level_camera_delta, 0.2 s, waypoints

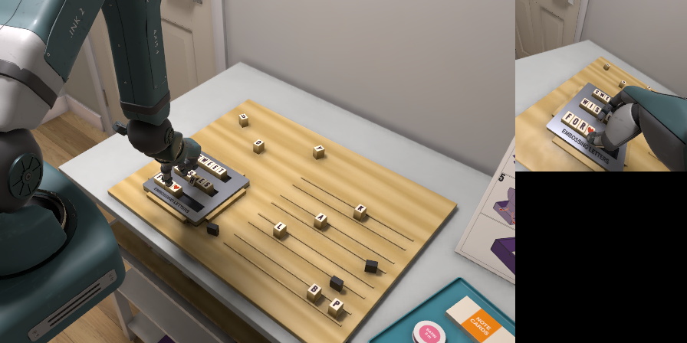R -181 748 802, -26 96 7, 64 11 76, 17, tips 15 24 125, 16 70 125, 7 44 71. Base. Camera 1627, -1 68 74, 100 1 0

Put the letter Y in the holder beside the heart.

R530494513500507500501t500500500i500500500m499500502 B500500500
